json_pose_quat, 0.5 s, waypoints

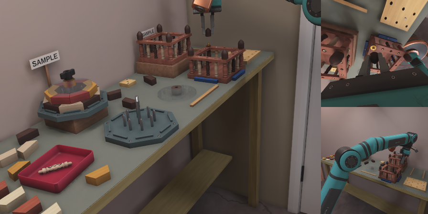R 865 -64 1008, -18 16 -97, -69 -73 0, 22. Camera -127 950 1324, 73 -55 -41, -63 -77 -9
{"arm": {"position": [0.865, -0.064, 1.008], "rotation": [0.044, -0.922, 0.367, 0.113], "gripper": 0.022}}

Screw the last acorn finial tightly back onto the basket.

{"arm": {"position": [0.866, -0.064, 0.975], "gripper": 0.000}}
